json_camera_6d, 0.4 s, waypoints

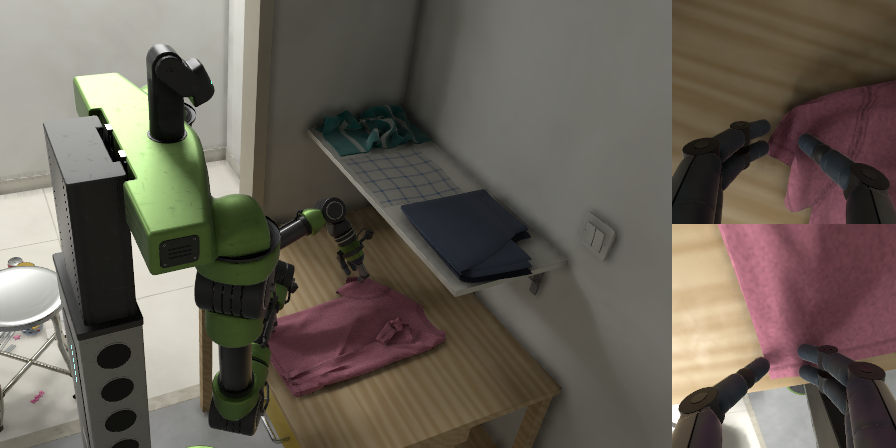R -192 260 1887, -10 81 58, 36 58 -74, 28, tips 0 -23 146, 12 22 147, -12 22 147. L 57 144 2091, 14 63 76, 60 55 -58, 28, tips 0 23 145, 12 -22 147, -12 -22 146. Base. Camera 2104, 10 -81 -58
{"right": {"position": [-0.192, 0.260, 1.887], "rotation": [0.929, -0.131, 0.347, 0.356, 0.576, -0.736], "gripper": 0.028, "thumb": [0.000, -0.023, 0.146], "index": [0.012, 0.022, 0.147], "middle": [-0.012, 0.022, 0.147]}, "left": {"position": [0.057, 0.144, 2.091], "rotation": [0.785, -0.540, 0.303, 0.602, 0.553, -0.576], "gripper": 0.028, "thumb": [0.000, 0.023, 0.145], "index": [0.012, -0.022, 0.147], "middle": [-0.012, -0.022, 0.146]}, "base": [0.000, 0.000, 0.000]}

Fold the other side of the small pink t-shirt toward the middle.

{"right": {"position": [-0.195, 0.270, 1.897], "rotation": [0.929, -0.131, 0.346, 0.356, 0.577, -0.735], "gripper": 0.028, "thumb": [0.000, -0.022, 0.145], "index": [0.012, 0.021, 0.147], "middle": [-0.012, 0.021, 0.146]}, "left": {"position": [0.058, 0.156, 2.100], "rotation": [0.795, -0.497, 0.348, 0.599, 0.556, -0.576], "gripper": 0.027, "thumb": [0.000, 0.023, 0.145], "index": [0.012, -0.021, 0.147], "middle": [-0.012, -0.022, 0.146]}, "base": [0.000, 0.000, 0.000]}
